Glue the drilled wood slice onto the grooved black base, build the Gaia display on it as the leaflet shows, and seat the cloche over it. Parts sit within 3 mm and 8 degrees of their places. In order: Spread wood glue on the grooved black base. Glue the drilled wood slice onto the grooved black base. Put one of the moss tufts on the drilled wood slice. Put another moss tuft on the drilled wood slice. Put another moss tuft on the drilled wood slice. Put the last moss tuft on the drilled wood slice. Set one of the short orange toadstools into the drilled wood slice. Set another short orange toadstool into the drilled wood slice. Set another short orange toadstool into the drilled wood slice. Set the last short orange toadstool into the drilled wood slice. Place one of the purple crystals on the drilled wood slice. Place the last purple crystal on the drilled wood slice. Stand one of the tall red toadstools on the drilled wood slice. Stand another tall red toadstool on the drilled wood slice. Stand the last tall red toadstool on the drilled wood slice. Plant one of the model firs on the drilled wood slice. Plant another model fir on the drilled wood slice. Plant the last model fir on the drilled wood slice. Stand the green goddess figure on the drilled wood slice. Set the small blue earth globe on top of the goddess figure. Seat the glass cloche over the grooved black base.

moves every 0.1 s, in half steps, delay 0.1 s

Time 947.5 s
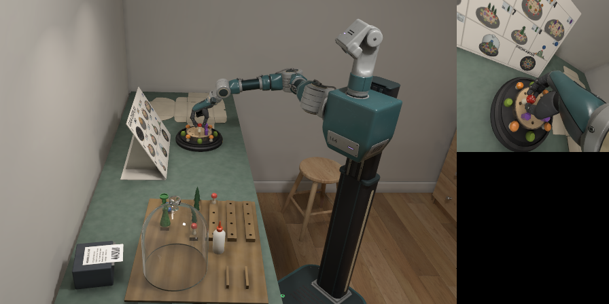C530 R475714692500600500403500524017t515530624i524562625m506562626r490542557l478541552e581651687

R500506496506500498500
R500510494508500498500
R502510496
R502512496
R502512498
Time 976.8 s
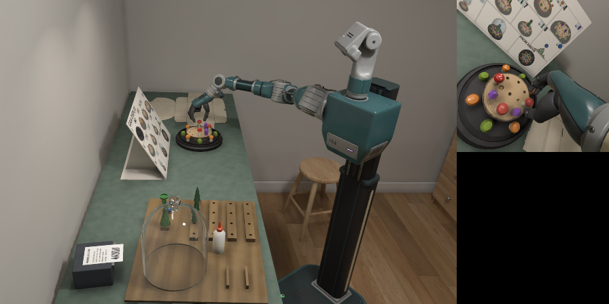C530 R474716713499600504402500482037t515521624i524573625m506573626r490541565l478539559e571664683

R500470392e530500506
R499482374498498500500
R500490364498498500500
R500492364
R500492364498498500500e496496500
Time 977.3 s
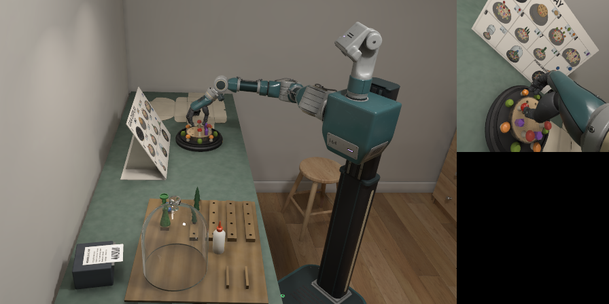C530 R474710685498600504402499480037t515521624i524573625m506573626r490541566l478539559e579663684

R500494364e486496499
R500492364498496500500e478494499
R502494364498496498500e468492498
R502492364e458492496
R502494364498498500500e450490493
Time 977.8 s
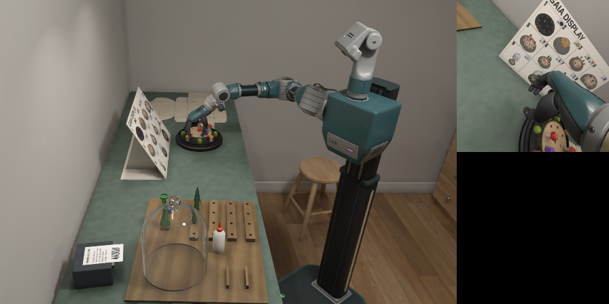C530 R474709651499600503402500478037t515521624i524573625m506573626r490541566l478539559e576661684

R504494364498498500500e441488489
R504494364e429482484
R504496364498498498500e419476479
R506496364e411470473
R506498366500498500500e402452464
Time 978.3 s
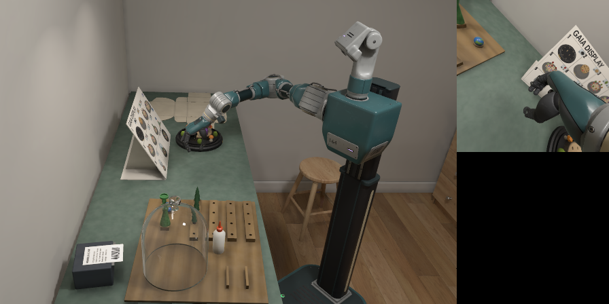C530 R474708617500600502403500476037t515521624i524573625m506573626r490541566l478539559e560657681

R506498366500498500500e396442454
R508500366498498500500e391440438
R508500366498498500500
R510506366
R510508366498498500500
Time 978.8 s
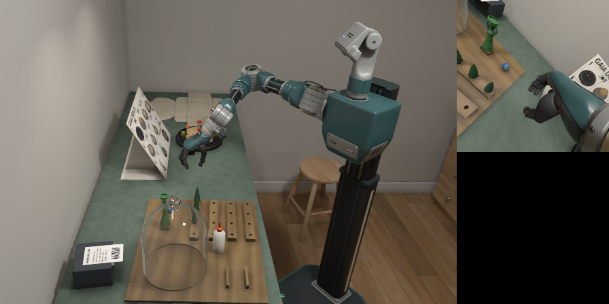C530 R476708583500600501403500475037t515521624i524573625m506573626r490541566l478539559e534643667

R512510368498496500500
R516512369
R518516369
R519520373498498500500
R519528385
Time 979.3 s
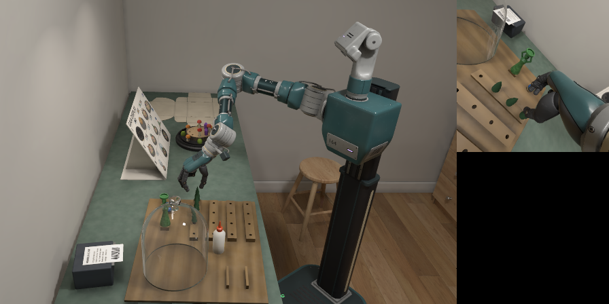C530 R479712549500600501404500473037t515521624i524573625m506573626r490541566l478539559e512635638

R517536405
R514542437e482514429
R508540468
R505524490
hold
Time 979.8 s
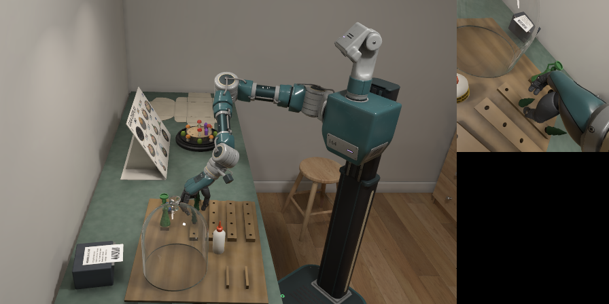C530 R482721532500600500404501472037t515521624i524573625m506573626r490541566l478539559e505638616

hold
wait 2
R504500500
R504504500t500503500i500497500m500496499
R504518502500498500500t500504500i500496500m500494499
R504530502t500504500i500496500
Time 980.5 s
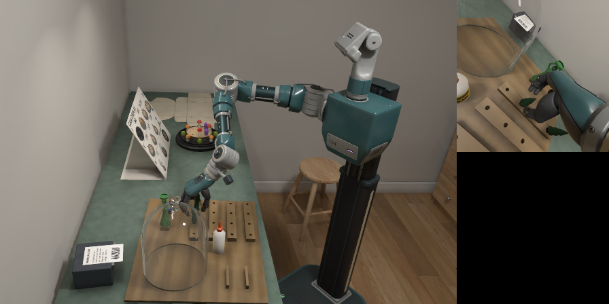C530 R482722532500600500404500472036t515521624i524573625m506573626r490541566l478539559e505639615

R504534502t500504500i500496500
R502526500500500502500t500502500i500499500r500500499
R502516500t500506499i500497500m500497500r500500497l501501498
R502508500t499500500i500499500m500501500r499500500l501500500
Rt500504500i500497500m500499500r499500500l501500500
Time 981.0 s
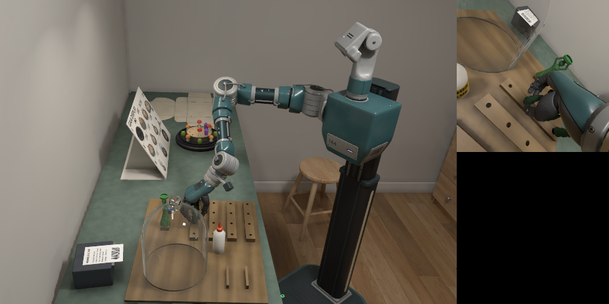C530 R482729532500600500404500471025t515527624i524568625m506567625r490541565l479539559e505642614

Rt500498500i500501500m501501500r500500502l500500501
Rt500499500i500501500r500500501
Ri500501500
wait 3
R504498502
hold
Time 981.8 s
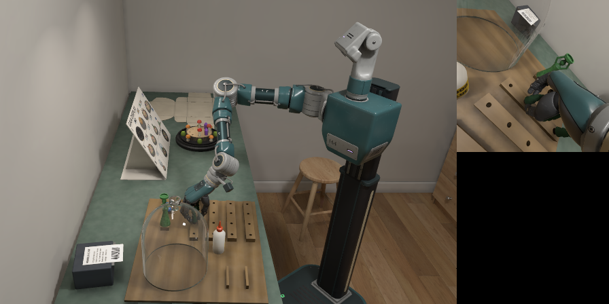C530 R482729532500600500404500471025t515527624i524567625m507567625r490540566l479539559e505643614

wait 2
Rt500502500i500497500m500498500
Rt500504500i500496500m500496500
Ri500495500
Rt500503500i500495500m500496500
Rt500503500i500495500m500496500
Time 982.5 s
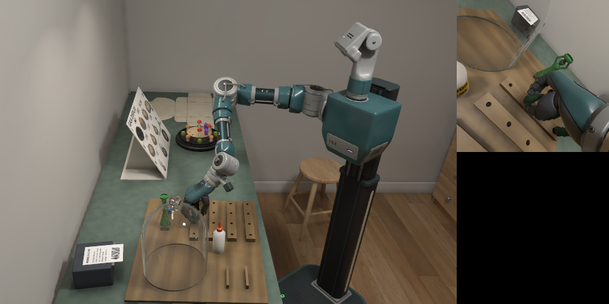C530 R482729533500600500404500471018t515530624i524563625m507564625r490540566l479539559e505643614

Ri500495500m500496500
Rt500498500i500499500m500496500
Rt500502499i499499499m499500499
Rt501507498i499497499m499499499r500500498l500500498
Rr500500497
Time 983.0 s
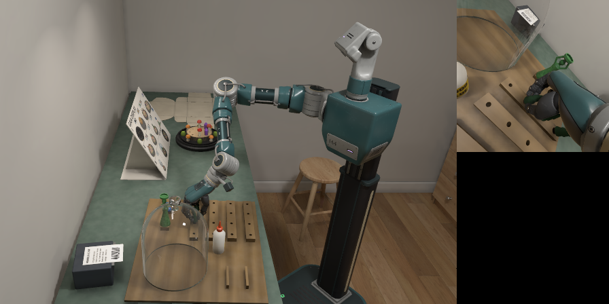C530 R482729533500600500404500471015t515530624i524559625m507560625r490540566l479539559e505643614

R502494500t500505499i500498499l501500497
R502478500i500497499r500500497
R500458504r500500497l501501498
R489438519l500500498e506464528
R476430539i499497499m500498499r500501497l500501498
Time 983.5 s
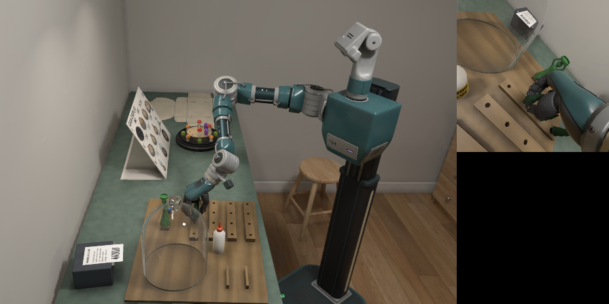C530 R482725533500600500404500471013t515532624i524559625m506561625r490540562l479540556e505641616

R458438570500498500500t501505499
R448458595l500501498
R443478615r500501499
R449490619500498500500r500501499e546508603
R459496624i499496499m500497500r500501499e553512597
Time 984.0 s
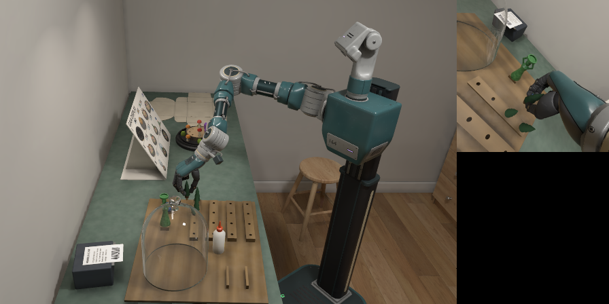C530 R471713551500600500404500470012t515532624i524559625m506561625r490541559l478541553e511636636

R467496624500498500500t501506498m500497499r500501498e559516593
R479498629500498500500l500501499
R486498631500496500500t500507499
R492498632
R494496632
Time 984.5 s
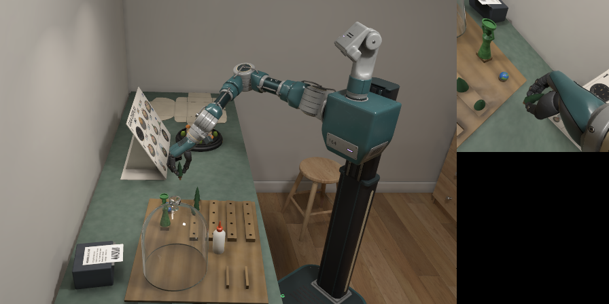C530 R462713584500600500405500468012t515532624i523559625m506560625r490543557l478542552e527641661

R497496630502498500500
R498498632e583534555
R500498632500496500500
R502498632
R504498632
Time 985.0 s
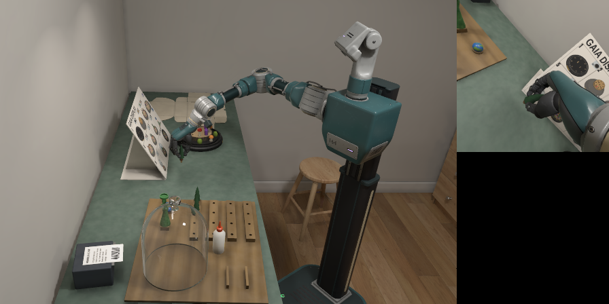C530 R461712617500600500406500466012t514533624i524559625m506561625r490543557l478542552e548649676

R507496631502498500500e561522524
R511496631502496500500
R511498631
R513498631
R515498631500498500500e528520506
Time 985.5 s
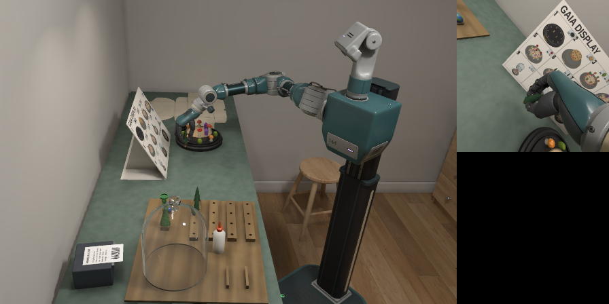C530 R462712651500600500407500464012t514533624i524559625m506561625r490543557l478542552e563654683

R517496631500496502500e522526501
R517498627
R517504617502498500500
R516512601
R512520571502498500500
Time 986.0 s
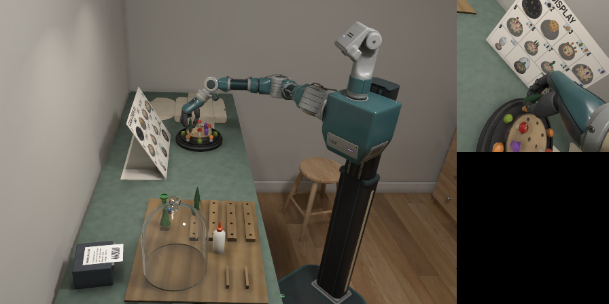C530 R466712684500600499407499463012t514533624i524559625m506561625r490543557l478542552e568658683

R508524543
R505518516
hold
hold
hold
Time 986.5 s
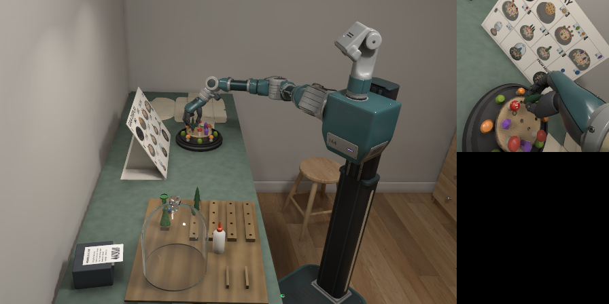C530 R467716695500600500408499462012t514533624i524559625m506561625r490543557l478542552e567660682

hold
hold
hold
R500498496
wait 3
R502500496
R502504496498500500500
R502508494
R500510496498500500500
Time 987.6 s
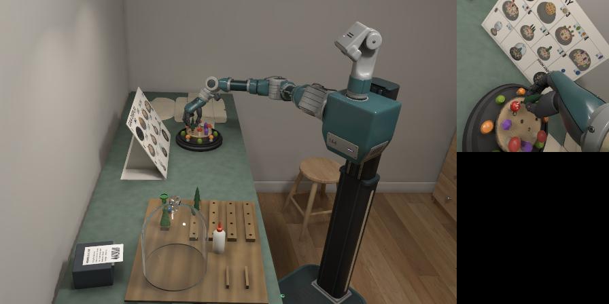C530 R467717694500600500408500462012t514533624i524559625m506561625r490543557l478542552e567660682

R502510496
R502510498
R502510498
R500510498
R502510496
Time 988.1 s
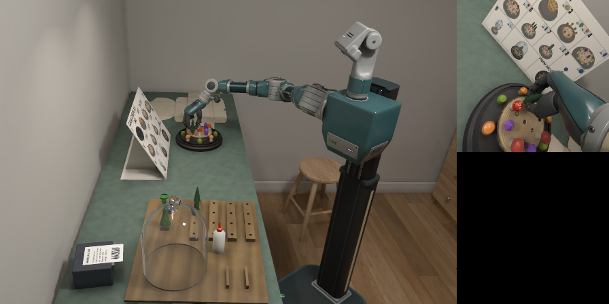C530 R467720694500600499408499462012t514533624i524559625m506561625r490543557l478542552e566661682

R502510496
R502510498
R502508498
hold
hold
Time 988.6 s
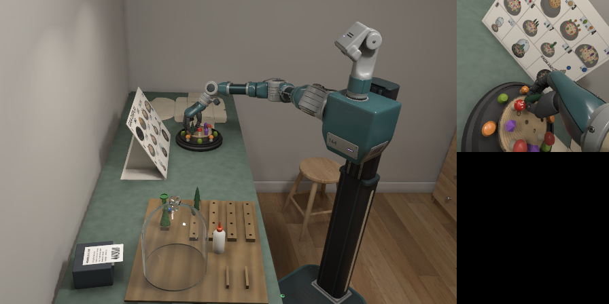C530 R467723694500600499408499462012t514533624i523559625m506561625r490543557l478542552e566662682

hold
Rt501504499i500498500m500498500
Rt500501500i500499500m500499500
Rt500499500i500501500m500501500
Rt500498500i500502500m500502500
Rt500498500i500503500m500503500
Rt500497500i500503500m500503500
Rt500493500i500508500m500507500r500499502l500499501
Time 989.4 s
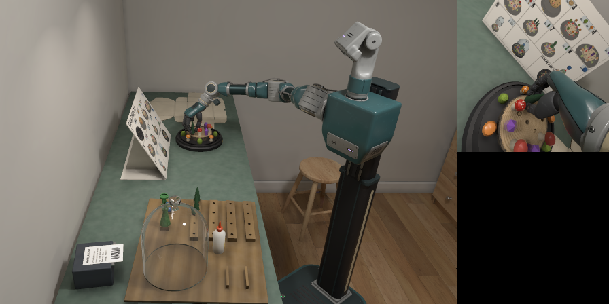C530 R467723694500600499408499462017t514530625i524562626m506563625r490543557l478542552e566662682

Rt501491500i500511500m500510500r500500504l501498505
Rm500507500l500499504
Rm500504500r500500504l500499502
Rl500500502
hold
